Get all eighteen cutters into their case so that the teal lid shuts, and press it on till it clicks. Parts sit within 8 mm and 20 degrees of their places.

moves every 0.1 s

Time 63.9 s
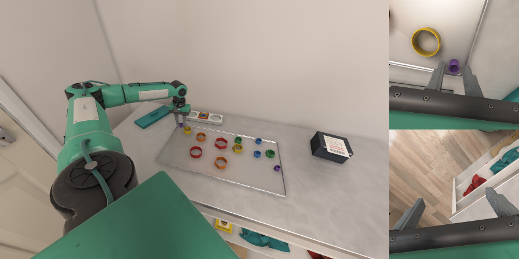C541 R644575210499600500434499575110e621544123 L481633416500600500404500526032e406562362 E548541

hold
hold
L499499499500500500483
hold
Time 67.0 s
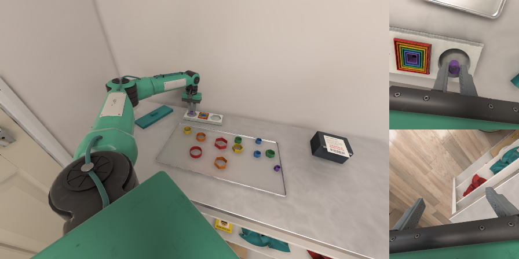C541 R644575210499600500434499575110e621544123 L497629442500600500404500526019e432563375 E548541

L500504499
L500504499
L500504499
L499503499
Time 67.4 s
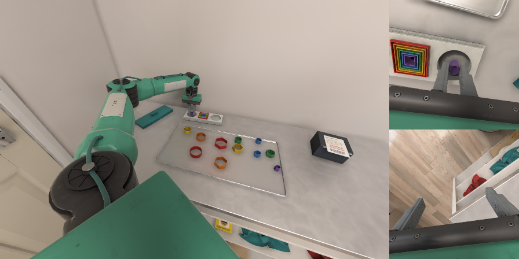C541 R644575210499600500434499575110e621544123 L497631442500600500404500526019e433564375 E548541

L499503499
hold
hold
hold
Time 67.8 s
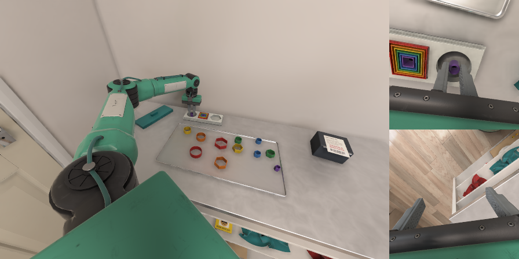C541 R644575210499600500434499575110e621544123 L497633442500600500404500526019e433564375 E548541

L500499499500500500510
L500499499500500500505
hold
hold
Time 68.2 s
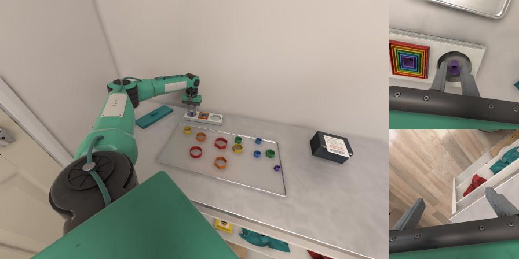C541 R644575210499600500434499575110e621544123 L497633442500600500404500526024e433564375 E548541

L499494499
L499486499
L506481495
L518481488
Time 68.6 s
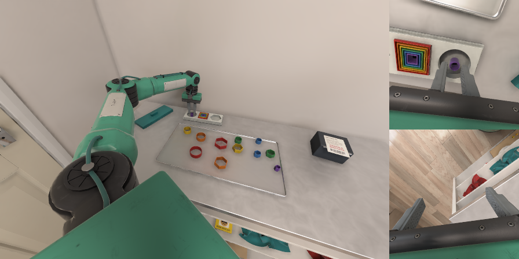C541 R644575210499600500434499575110e621544123 L498628441500600500404500526024e433563375 E548541

L529485479500500500516
L538491473e515495505
L543496470
L544498470
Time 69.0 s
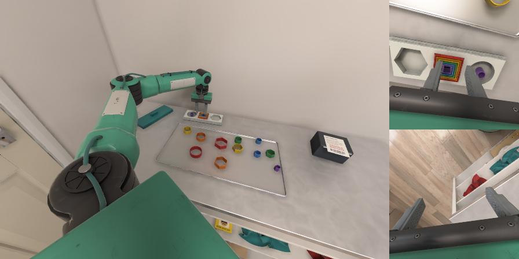C541 R644575210499600500434499575110e621544123 L514624431500600500403500526040e437561376 E548541

L543499470
L543499470500500500500
L543499469e529499505
L543499469e530498504
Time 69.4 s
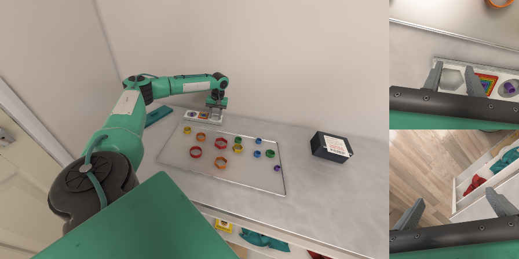C541 R644575210499600500434499575110e621544123 L533624417500600500403500526040e448561378 E548541

L543499470e532499503
L543499470e534501502
L543499469e536500501
L543499469
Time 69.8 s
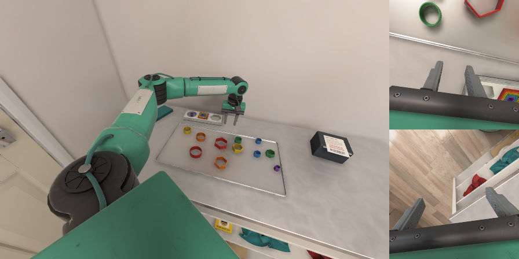C541 R644575210499600500434499575110e621544123 L552624404500600500404500526040e462561379 E548541

L543499470
L543499470
L542500471
L539500473e540500493
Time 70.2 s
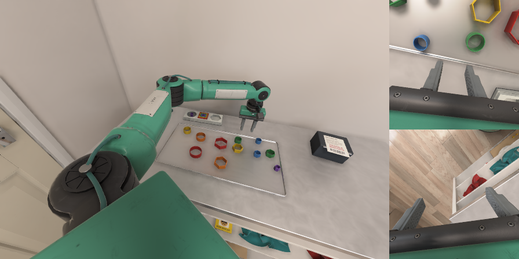C541 R644575210499600500434499575110e621544123 L571624391500600500404500526040e479562378 E548541

L533502477
L526504482
L517507487
L507507494
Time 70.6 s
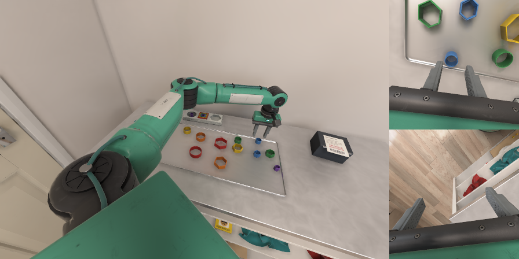C541 R644575210499600500434499575110e620544123 L583626382500600500404500526040e490563375 E548541

L501505498
L499502500
hold
hold
hold
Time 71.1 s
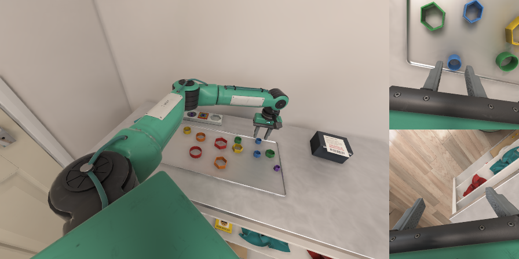C541 R644575210499600500434499575110e620544123 L584628382500600499404500526040e491564375 E548541

hold
L498499501
L497499501
hold
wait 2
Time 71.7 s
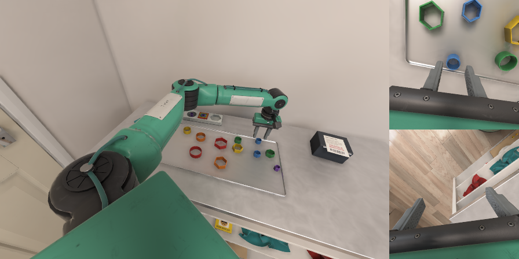C541 R644575210499600500434499575110e621544123 L584628382500600500404500526040e490564375 E548541

L500503499
L500507499
L500510500
L499510500
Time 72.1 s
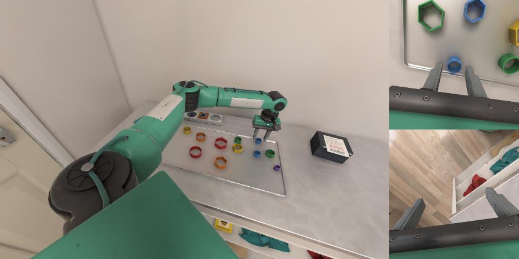C541 R644575210499600500434499575110e620544123 L584631382500600499404500526040e491566374 E548541

L498508500
L499504500
L499501500
hold
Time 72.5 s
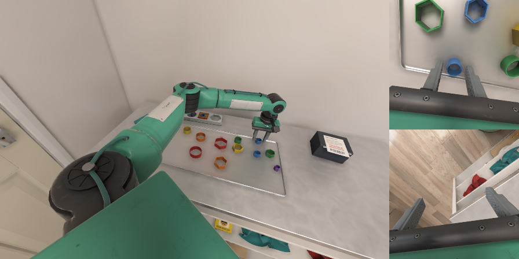C541 R644575210499600500434499575110e620544123 L584633382500600500404500526040e491567374 E548541

L499499500500500500483
hold
hold
hold
L498499499
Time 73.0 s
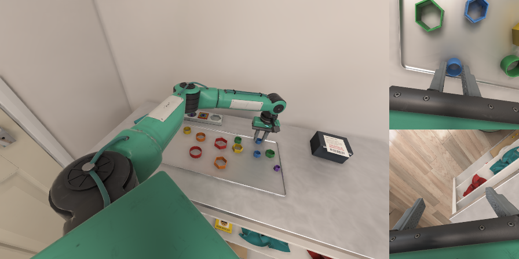C541 R644575210499600500434499575110e620544123 L584633382500600500403500526027e491567374 E548541

hold
hold
hold
L499488500
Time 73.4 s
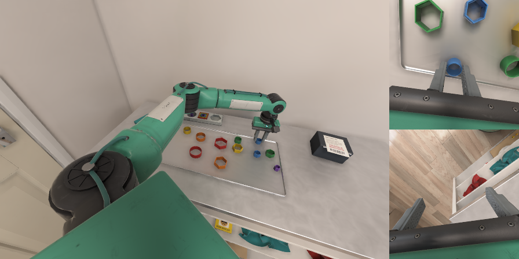C541 R644575210499600500434499575110e620544123 L584633382500600499404500526027e491567374 E548541

L498477501e500486501
Re502500503 L490474506e493485503
L479479513
L468486521
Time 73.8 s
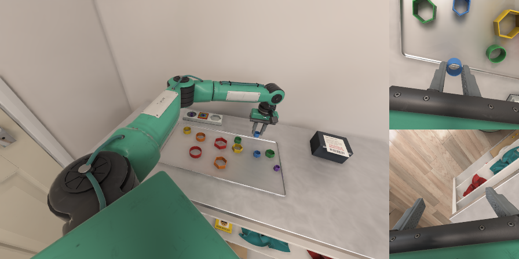C541 R644575210499600500434499575110e621544123 L578623386500600500404500526027e487561376 E548541

L458495527
L455497530
L454498530e464499505
L454499530e464497503
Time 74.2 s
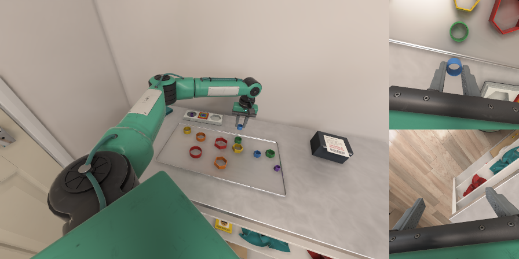C541 R644575210499600500434499575110e621544123 L559622399500600500404500526027e470561379 E548541

L455499530e464497501
L455500530
L454499530
L454499529
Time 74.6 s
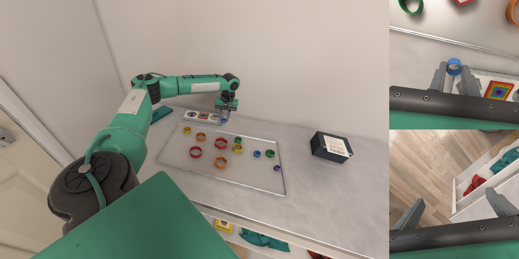C541 R644575210499600500434499575110e621544123 L539622413500600500404500526027e454561379 E548541

L455499529
L455500529e475498497
L455500530
L455499530
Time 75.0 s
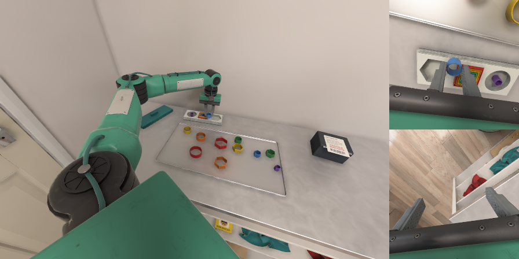C541 R644575210499600500434499575110e621544123 L520622426500600500404500526027e442560377 E548541

L455499529
L457500528
L461500525
L468502521
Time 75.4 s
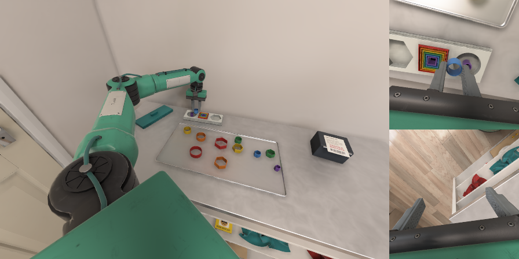C541 R644575210499600500434499575110e621544123 L502622438500600499404500526027e434561375 E548541

L476505516e496498499
L485506509
L493505503
L498503500
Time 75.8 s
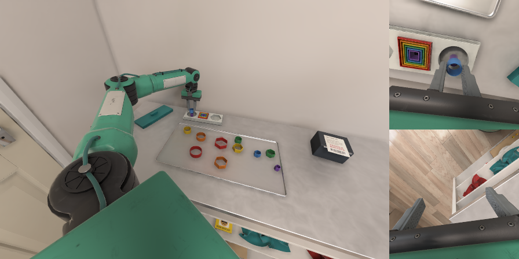C541 R644574210499600500434499575110e621544123 L496625442500600500404500526027e432561375 E548541

hold
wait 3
L500499498
L501499498
hold
